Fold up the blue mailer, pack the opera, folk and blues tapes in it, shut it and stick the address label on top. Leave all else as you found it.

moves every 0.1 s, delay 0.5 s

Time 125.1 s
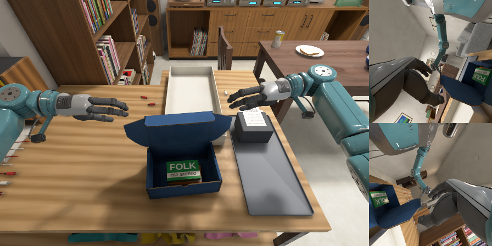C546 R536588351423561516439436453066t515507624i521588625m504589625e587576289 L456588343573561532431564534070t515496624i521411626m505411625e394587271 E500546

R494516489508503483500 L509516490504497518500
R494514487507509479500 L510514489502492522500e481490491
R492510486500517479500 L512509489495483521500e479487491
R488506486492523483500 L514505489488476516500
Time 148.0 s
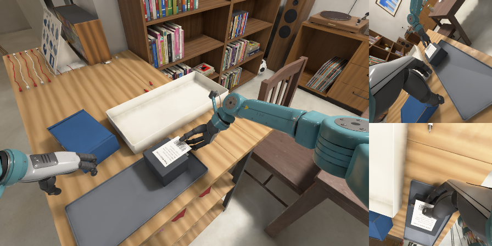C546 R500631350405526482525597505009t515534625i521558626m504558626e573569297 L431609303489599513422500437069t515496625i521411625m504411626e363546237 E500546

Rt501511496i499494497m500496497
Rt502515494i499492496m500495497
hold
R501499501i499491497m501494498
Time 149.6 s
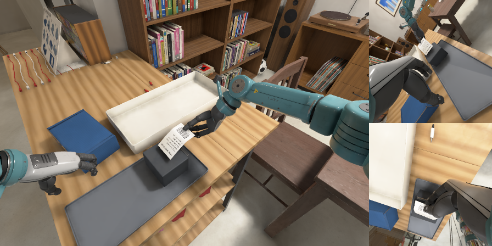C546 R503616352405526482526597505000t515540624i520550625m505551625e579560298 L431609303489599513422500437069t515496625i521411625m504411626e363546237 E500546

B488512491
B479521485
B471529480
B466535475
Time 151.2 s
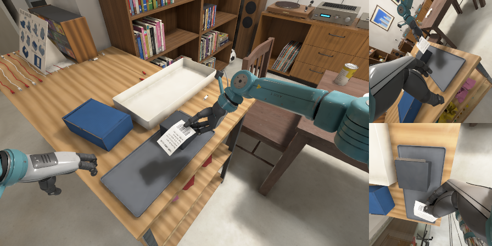C546 R503614352405526482525597505000t515540624i520550625m505551625e578559296 L431609303489599513422500437069t515496625i521411625m504411626e362547237 E500546

B499523485
B498535477
B498544470
B498552464
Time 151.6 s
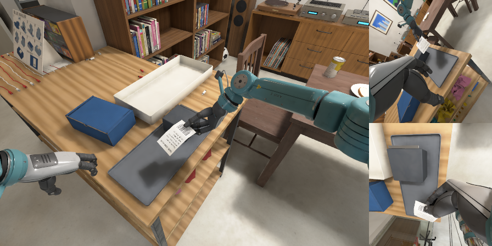C546 R503614352405526482526597505000t515540624i520550625m505551625e579559298 L431609303489599513422500437069t515496625i521411625m504411626e363546238 E500546

B498558460
B498562458
B499563457
B499562457
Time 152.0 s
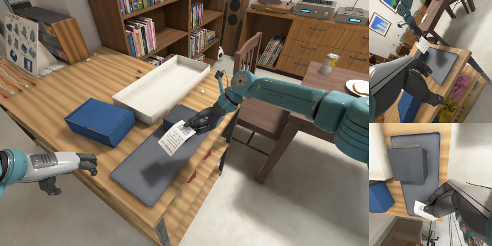C546 R503614352405526482525597505000t515540624i520550625m505551625e578559297 L431609303489599513422499437069t515496625i521411625m504411626e361547239 E500546

B498559458
B498555462
B499548467
B499540473
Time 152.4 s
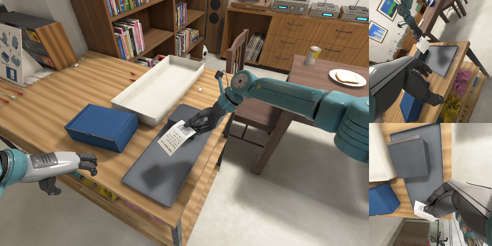C546 R503614352405526482525597505000t515540624i520550625m505551625e579559298 L431609303489599513422499437069t515496625i521411625m504411626e363547237 E500546

B499530479
B499519486
B499508494
B499504498
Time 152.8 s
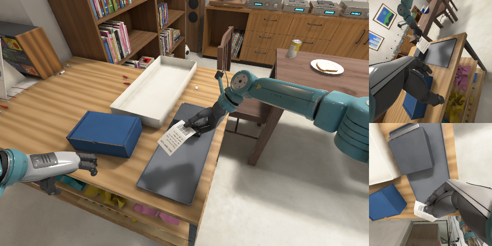C546 R503614352405526482525597505000t515540624i520550625m505551625e578559297 L431609303489599513422500437069t515496625i521411625m504411626e361547239 E500546

B499510497
B498521493
B497531490
B496539487
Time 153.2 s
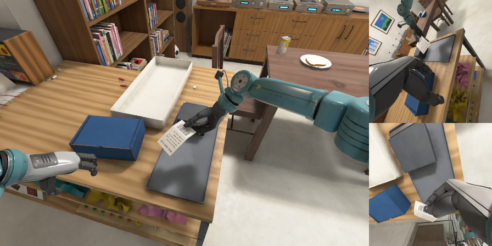C546 R503614352405526482526597505000t515540624i520550625m505551625e580559298 L431609303489599513422500437069t515496625i521411625m504411626e363547237 E500546

B495546484
B494552482
B494557480
B494561479
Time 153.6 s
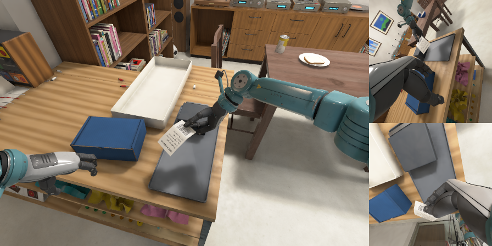C546 R503614352405526482525597505000t515540624i520550625m505551625e577559298 L431609303489599513422499437069t515496625i521411625m504411626e361547237 E500546

B494564478
B494566477
B494566476
B493566477
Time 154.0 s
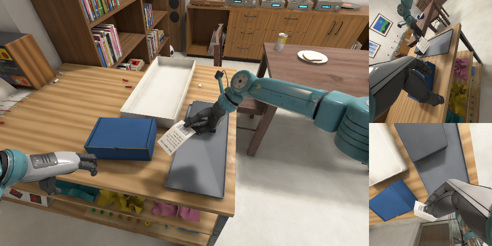C546 R503614352405526482525597505000t515540624i520550625m505551625e576559297 L431609303489599513422499437069t515496625i521411625m504411626e360547238 E500546

B493564478
B494560479
B495556480
Ri500492497m500495497 B495550482
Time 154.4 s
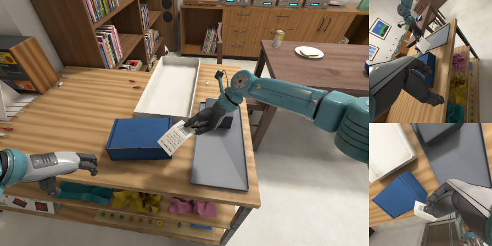C546 R503614352405526482525597505000t515540624i520550625m505551625e576559297 L431609303489599513422499437069t515496625i521411625m504411626e360547238 E500546

B495544485
B496537488
B497529490
B498520493
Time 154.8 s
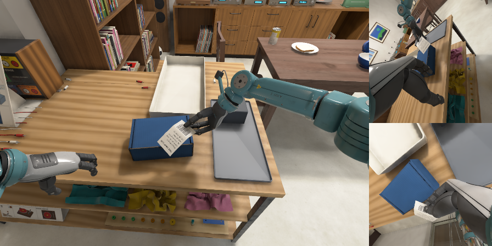C546 R503614352405526482526597505000t515540624i520550625m505551625e580559298 L431609303489599513422500437069t515496625i521411625m504411626e363547237 E500546

B499511496
hold
hold
hold
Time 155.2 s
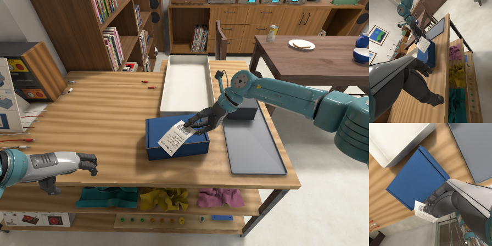C546 R503614352405526482526597505000t516540624i521550625m504550625e579559298 L431609303489599513422500437069t515496625i521411625m504411626e362546238 E500546

hold
hold
R500500500500512500500 L510501516501504501500e507542512
R500501499500525500500 L522501532503509503500e518574529
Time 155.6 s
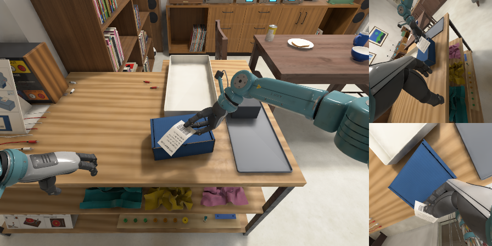C546 R503614352405526482525597505000t516540624i521550625m504550625e579559298 L431609303489599513422500437069t515496625i521411625m504411626e363546237 E500546

R500501499500530500500t500513496m500496498 L528501539503512504500i500499500e527570541
R499500499500531500500 L528501540503512504500
R498499498500529500500 L526501537503511503500
R498500498499526500500 L523501532503509503500
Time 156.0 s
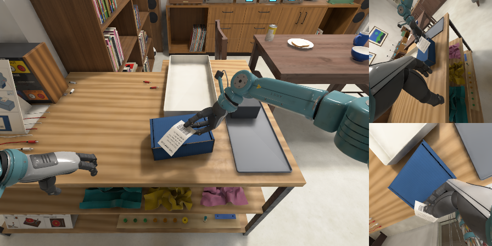C546 R503614352405526484526597505000t516540624i521550625m504550625e582559298 L431609304488598513422499438069t515496625i521411625m504411626e364553239 E500546

R498500498499524501500e497486503 L521501530503509503500
R497501498499524500500e497504501 L522501531503509503500
R498501500499525500500 L523501532503509503500
R497500502500528500500 L524501534503510503500
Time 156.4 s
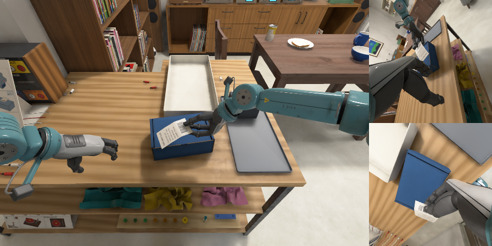C546 R503614353407526526526596494000t515540624i521550625m504550625e590551296 L443610320487597519412498452070t515496625i521411625m504411626e377577257 E500546

R496500501500531500500 L525501538503511503500
R495499501501532501500 L527501540503511503500
R496499502501532501500 L527502539504511503500
R496501502500532500500 L527502539504511503500
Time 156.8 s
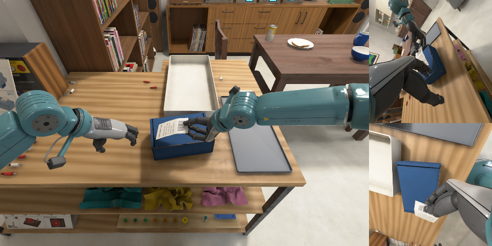C546 R502614354422527557522596484000t515540624i521550625m504551625e589550296 L453610334485596525407495465070t515496625i521410625m504411626e388581271 E500546

R495502502500532500500e460510506 L527501540504512503500
R494505503500531500500e457509504 L527501540504512504500
R494507504500531500500e455511501 L527501539504511504500
R495508504500529500500e457512498 L525502536503510503500
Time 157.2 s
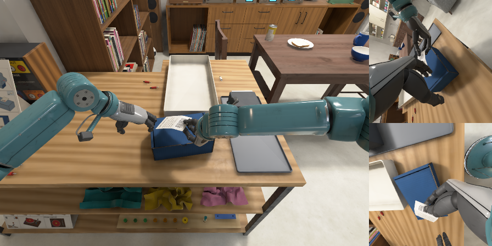C546 R502614355455526585512597477000t515540624i521550625m504551625e580558298 L465611351485594531402491480070t515496625i521410625m504411626e404580285 E500546

R496509504500525500500e461510496 L522501533503509502500
R496508503500521500500e467510494 L518501528503508502500
R498505501500512500500e480508495 L510500516
L503500505
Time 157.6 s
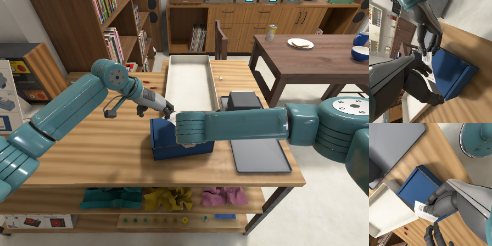C546 R501616357498526596501596474000t515540624i521550625m504551625e562563300 L477612368486591538401486498070t515496625i521410625m504411626e422574296 E500546

hold
R500500500500500500500
hold
R500501500 L500504499
